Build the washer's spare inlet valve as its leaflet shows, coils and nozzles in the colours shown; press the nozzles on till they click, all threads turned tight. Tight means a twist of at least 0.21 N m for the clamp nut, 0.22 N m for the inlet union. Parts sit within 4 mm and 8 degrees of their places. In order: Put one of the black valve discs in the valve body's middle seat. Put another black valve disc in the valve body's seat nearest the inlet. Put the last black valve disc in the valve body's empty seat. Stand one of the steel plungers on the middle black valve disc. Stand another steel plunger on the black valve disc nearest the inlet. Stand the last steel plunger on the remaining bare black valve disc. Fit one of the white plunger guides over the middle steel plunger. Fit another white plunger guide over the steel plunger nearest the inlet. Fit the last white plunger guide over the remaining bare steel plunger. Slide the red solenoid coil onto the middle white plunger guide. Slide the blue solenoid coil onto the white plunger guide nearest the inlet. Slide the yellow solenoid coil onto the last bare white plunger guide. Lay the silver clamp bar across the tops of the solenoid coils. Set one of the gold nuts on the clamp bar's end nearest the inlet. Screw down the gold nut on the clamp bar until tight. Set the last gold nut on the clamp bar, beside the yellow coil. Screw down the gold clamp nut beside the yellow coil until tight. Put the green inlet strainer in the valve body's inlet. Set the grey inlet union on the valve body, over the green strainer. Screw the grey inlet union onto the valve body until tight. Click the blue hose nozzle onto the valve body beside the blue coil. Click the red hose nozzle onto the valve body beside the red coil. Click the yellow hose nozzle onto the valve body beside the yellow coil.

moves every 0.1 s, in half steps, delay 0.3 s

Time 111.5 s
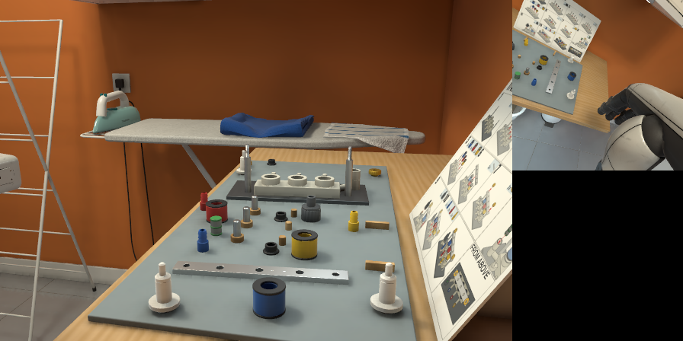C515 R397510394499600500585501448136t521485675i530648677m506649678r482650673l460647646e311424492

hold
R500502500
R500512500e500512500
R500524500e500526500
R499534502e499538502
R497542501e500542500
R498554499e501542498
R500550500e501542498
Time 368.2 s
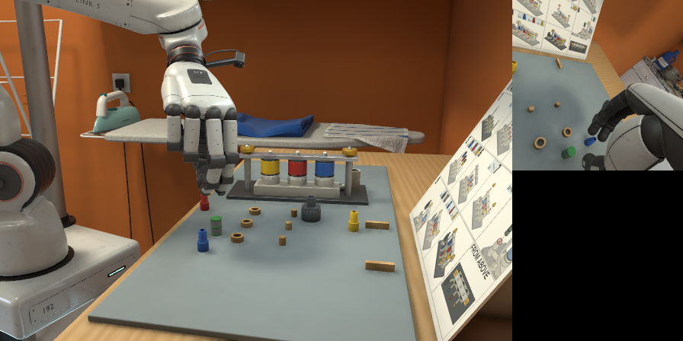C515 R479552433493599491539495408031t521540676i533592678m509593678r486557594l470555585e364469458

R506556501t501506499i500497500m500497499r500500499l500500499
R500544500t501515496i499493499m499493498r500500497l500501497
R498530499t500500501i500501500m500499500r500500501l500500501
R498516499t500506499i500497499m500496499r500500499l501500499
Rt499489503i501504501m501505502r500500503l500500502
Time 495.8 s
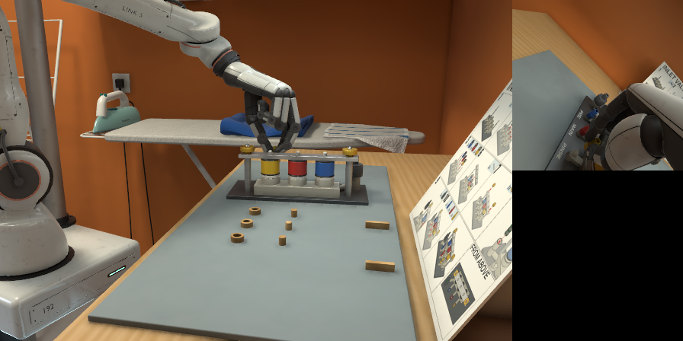C515 R509555498508598485598489483000t521556676i534578678m508577678r486561580l469559573e383466459

hold
R498500499
R496502500501496498500
R493506501501492498500
R492508503501490498500
R494508504502492496500
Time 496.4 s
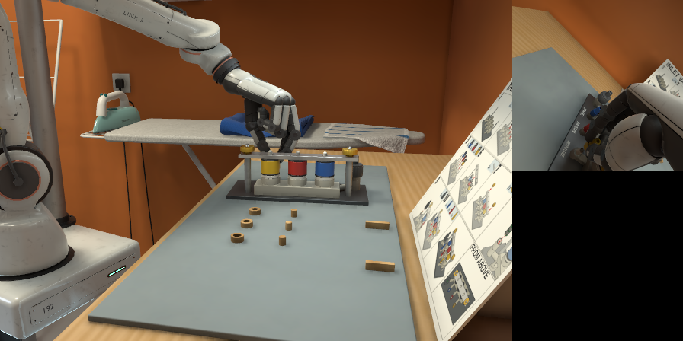C515 R509557498509599485598489484000t521556676i534578678m508577678r486561580l469559573e384466459

R496508500
R496508498503498499500
R499508497
R501510494500500500500
R501512494
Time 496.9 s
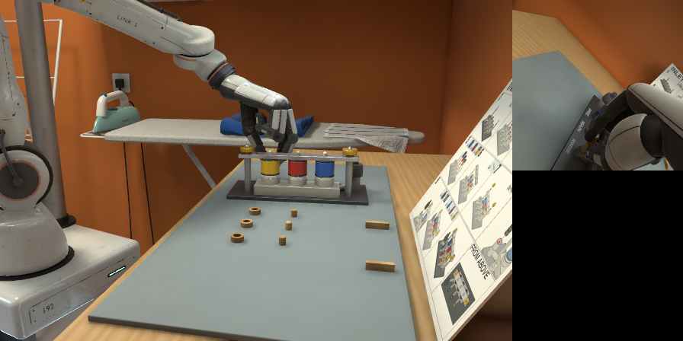C515 R508560499512598487599487490000t521556676i534578678m508577678r486561580l469559573e382466458

R500512496
hold
R500506496
hold
hold
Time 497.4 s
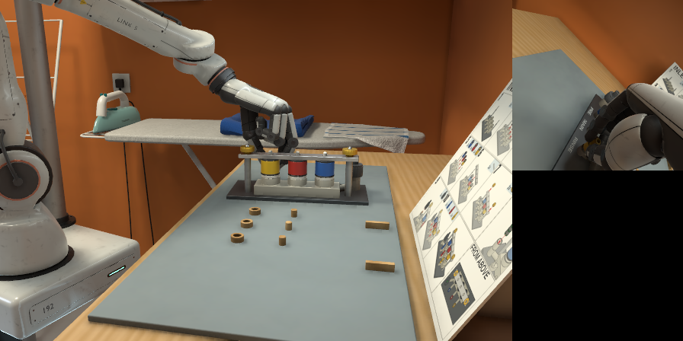C515 R508562499512598487599487490000t521556676i534577678m508577678r486561580l469559573e382466458

R500510496t502515495i498491497m500493496
R500516496t502517494i497491497m500492496
R500520496
R500524496t503517494
R500526496t503518494
R500522496i498491497
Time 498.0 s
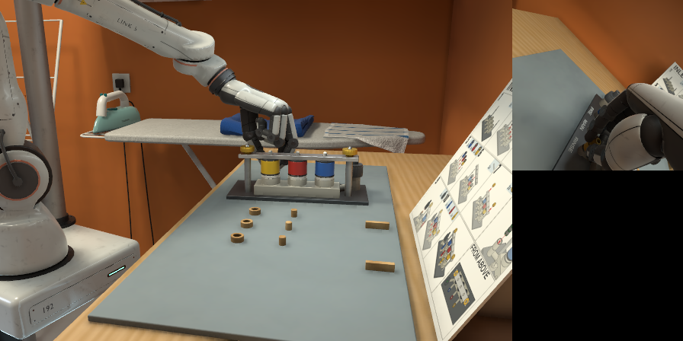C515 R508562499512598487599487490000t520556676i534577678m508577677r486561580l469559573e382466458

R500524496
R500522496
R500518496
R500512496
R500506496
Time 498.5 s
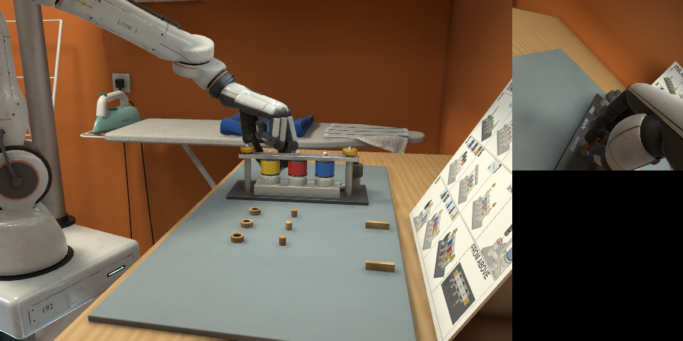C515 R508564499512598487599486490000t520556676i534577678m508577678r486561580l469559573e383466458

R500500496
R500498496
R500494496
hold
hold
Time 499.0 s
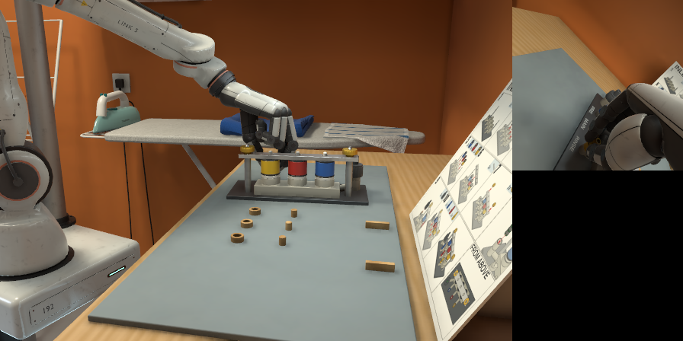C515 R508563499512598487599487490000t520556676i534577678m508577678r486561580l469559573e382466458

Rt502513496i498493498m500494497
Rt501504499i499498499m500498499
Rt500499500i500501500m500501500
Rt500499500i500501500m500501500
Rt500499500i500502500m500502500
Rt500498500i500502500m500502500
Rt500495499i499506499m500506499r500499502l500499502
Rt500493499i499506499r500500505l500500504
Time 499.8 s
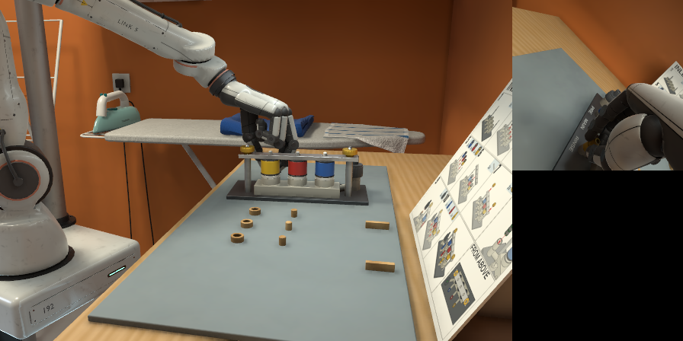C515 R508563499511599487599487490004t521554677i534579679m508579678r486561580l469559573e382466458

Rt500495500m500504500r500497508l500498504
Ri500501500r500499504l501497508
Rt501500501r500496506
Rr500498507l500501504
Rl501500503
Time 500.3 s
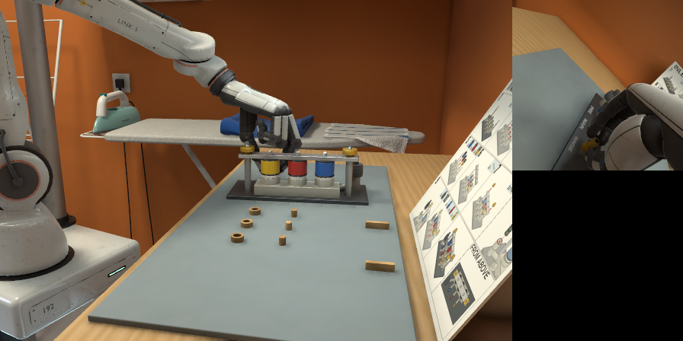C515 R508563499512598487599487490017t521547676i533586678m508585678r486559586l469558577e382466458

Rr500500503
hold
R498496499t500497500i500503501m501503500
R498478499t500492500i500508501m501508500l500500501
R496458500t500486500i500513500m500513500
R478444510t500483500i500516500m500516500
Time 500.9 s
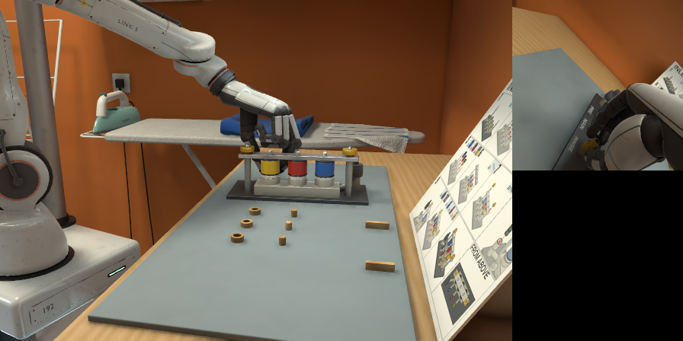C515 R508563499512598487599487490017t521548677i534585678m508585678r486557593l470556584e382466458

R457440522t500485500i500514500m500514500
R436442534i500509500
R423452544
R417460547
R417462547
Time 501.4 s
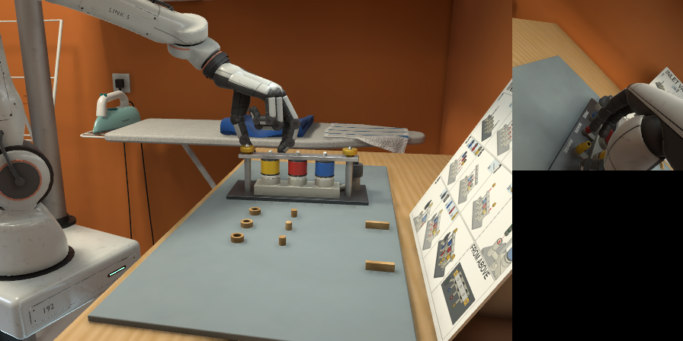C515 R503552501512598487599487490052t521530677i534603678m509603678r486557593l470556585e377467454

R423466544
R431470539
R445476530
R456482524
R474490512
